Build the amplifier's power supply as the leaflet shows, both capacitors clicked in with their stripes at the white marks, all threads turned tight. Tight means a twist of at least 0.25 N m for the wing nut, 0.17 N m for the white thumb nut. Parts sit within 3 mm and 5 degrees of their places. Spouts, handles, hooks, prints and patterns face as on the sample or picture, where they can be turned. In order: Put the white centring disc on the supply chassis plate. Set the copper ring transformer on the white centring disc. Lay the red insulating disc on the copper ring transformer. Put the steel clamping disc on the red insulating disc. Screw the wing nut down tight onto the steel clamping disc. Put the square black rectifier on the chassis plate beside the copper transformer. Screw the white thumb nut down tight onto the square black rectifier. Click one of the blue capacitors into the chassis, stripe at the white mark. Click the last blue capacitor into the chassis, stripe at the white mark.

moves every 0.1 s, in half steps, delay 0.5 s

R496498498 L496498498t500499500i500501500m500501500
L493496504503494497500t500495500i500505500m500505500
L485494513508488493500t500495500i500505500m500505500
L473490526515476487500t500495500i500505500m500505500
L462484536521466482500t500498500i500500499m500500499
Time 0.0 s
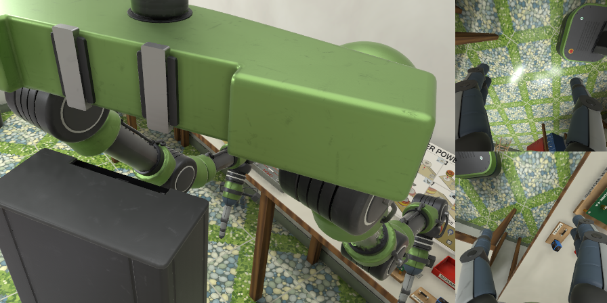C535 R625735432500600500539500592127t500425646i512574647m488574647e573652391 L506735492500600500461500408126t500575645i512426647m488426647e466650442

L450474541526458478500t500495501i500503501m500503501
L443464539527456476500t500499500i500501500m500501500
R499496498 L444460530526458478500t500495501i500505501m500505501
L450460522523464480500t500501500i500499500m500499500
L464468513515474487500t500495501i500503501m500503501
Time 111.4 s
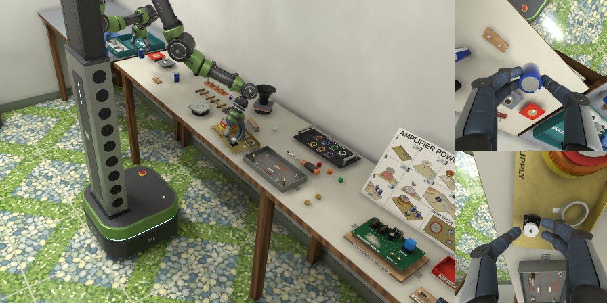C535 R511762648500600501570499571032t500475645i512524647m488524646e449665673 L377733825499600500404499529026t500522645i512479646m488479646e338669754

R500498500499376496500
R499498498500392494500t500502500i500498500m500499500
R500498497499420496500t500505500i500495500m500496500
Ri500495500
Rt500505500i500495500m500496500
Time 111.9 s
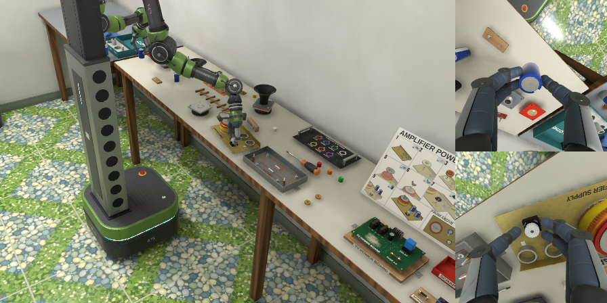C535 R511762648498600501466498594032t500475645i512524647m488524646e429670676 L377733825500600500404499529026t500522645i512479646m488479646e338669754

Rt500505500i500495500m500496500
Rt500505500i500495500m500496501
Rt500505500i500499500m500496501
Rt500501500m500495500
Rt500502499i500497499m500498499
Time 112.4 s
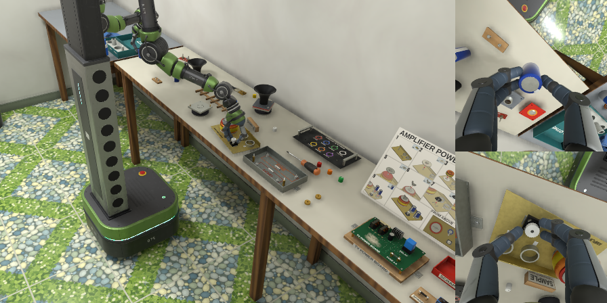C535 R512762648499600500413499550025t500479645i512520647m488521646e421671677 L377733825500600500404500529026t500522645i512479646m488479646e338670754

Rt500507497i500492498m500494498
Rt500512495i500488496m500491496
R497500500500520500500i500490496
R497498500500550500500
R497498500500578500500i500491497
R499498498500602500500t500512495m500492497
R499498498500626500500t500514495i500490497m500491497
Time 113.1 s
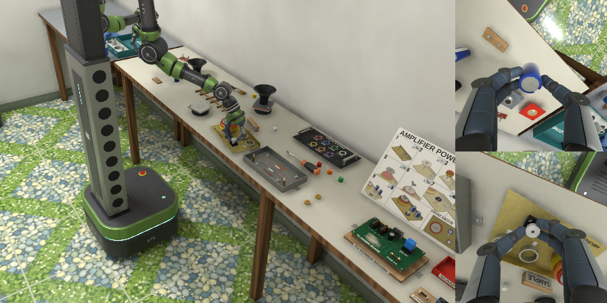C535 R512762648500600500412500548015t500484645i512516647m488516647e420671677 L377733825500600500404500529026t500522645i512479646m488479646e338670754

R499498498499646498500t500515494i500489496m500490497
R497498500497658500500t500516493i500488495m500489496
R497498500497662500500
R497498500498664501500i500488496
R500498500498664501500
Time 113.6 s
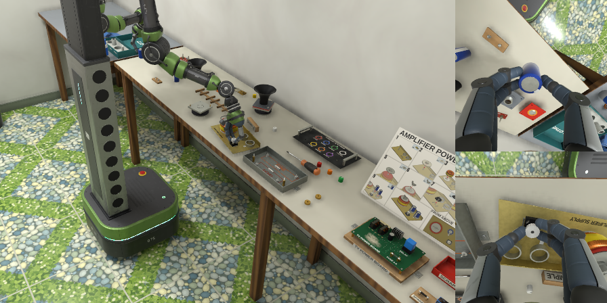C535 R511762648499600501439499579014t500485645i512515646m488515646e423671677 L377733825500600500404499529026t500522645i512479646m488479646e338670754

R500498500500666503500
R500496500500664503500
R501496502500664503500 Lt500485494i500512496m500512496
R501496502501664502500
R503498500501666502500
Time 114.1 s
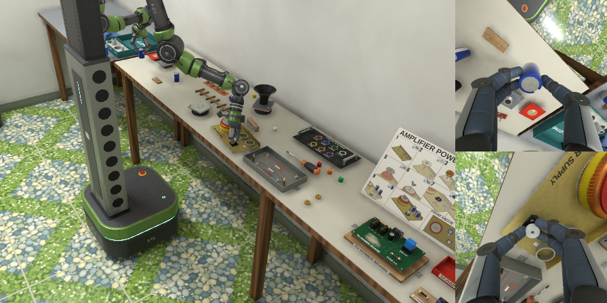C535 R511762648501600501540499592013t500485645i512515646m488515646e439668675 L377733825500600500404500529026t500522645i512479646m488479646e338670754

R503498500503666500500
R502498499503666500500
R502496499503664500500
R502498499503664500500
R502498499503664500500
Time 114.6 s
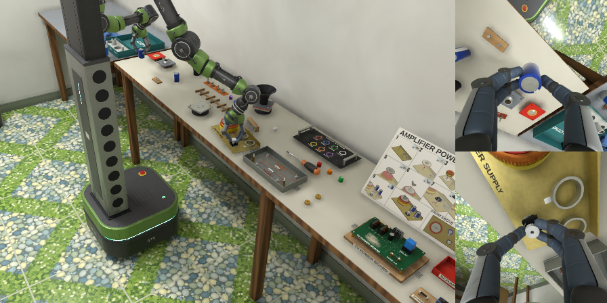C535 R511762648501600499600499504013t500485645i512514646m488515646e456661669 L377733825500600500404500529026t500522645i512479646m488479646e338670754

R503498497502666499500
R503498497502666499500
R500498497502666496500
R500498497502666496500
R500498497500666497500
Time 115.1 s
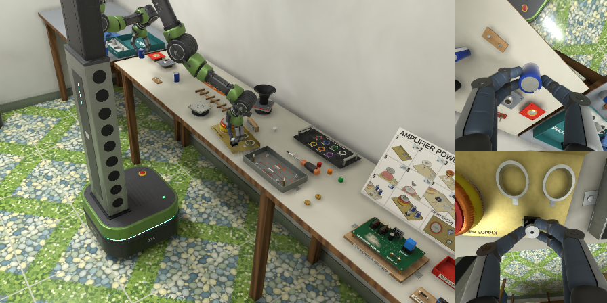C535 R511762649500600499547499412013t500484645i512514646m488514646e453662663 L377733825500600500404500529026t500522645i512479646m488479646e338670754

R500498497500658497500
R500498497500642497500
R497498497499626496500
R499496498499600496500t500509497i500495498m500494498
R499496498499564496500t500501500i500499500m500499500
